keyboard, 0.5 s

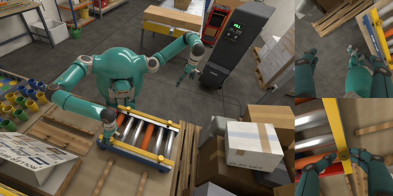R -113 784 369, 0 100 -1, -48 -1 -88, 34, tips 0 -26 145, 12 25 147, -12 24 147. L 333 593 727, 0 100 0, -78 0 -62, 126, tips 0 75 145, 12 -74 147, -12 -74 147. Base. Camera 930, 9 73 67, 99 -12 0

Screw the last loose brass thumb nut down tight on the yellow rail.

R> f1 q64 x10 thumb 0 5 0 index 0 -7 0 middle 0 -7 0
